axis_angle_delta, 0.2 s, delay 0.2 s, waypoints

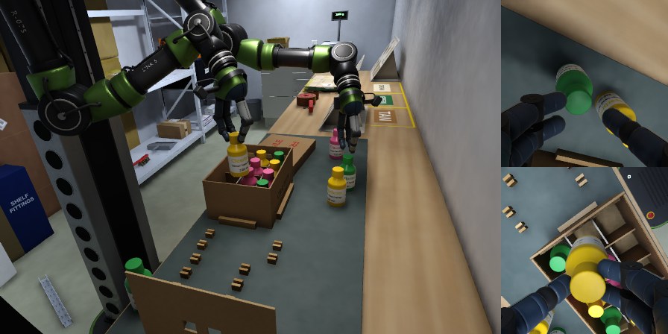R 459 -77 241, 4 -3 -100, -87 49 -5, 19, tips 0 -17 145, 12 19 147, -12 19 146. L 708 123 150, 7 -16 -98, 34 -93 17, 31, tips 0 24 145, 12 -24 147, -12 -24 147. Base. Camera 734 -699 496, -33 83 -45, 94 33 -7

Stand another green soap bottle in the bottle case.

right position: 0.4 -0.1 -2.7; gripper: 0.5; thumb: 0.0 1.5 -0.6; index: 0.0 -1.6 -0.6; middle: 0.0 -1.3 -0.5
left position: -0.1 -0.1 -2.3; rotation: 0.43 0.36 0.83 0.4; gripper: 3.0; thumb: 0.0 0.0 0.0; index: 0.0 0.0 0.0; middle: 0.0 0.1 0.0
base: 0.0 -0.1 0.0
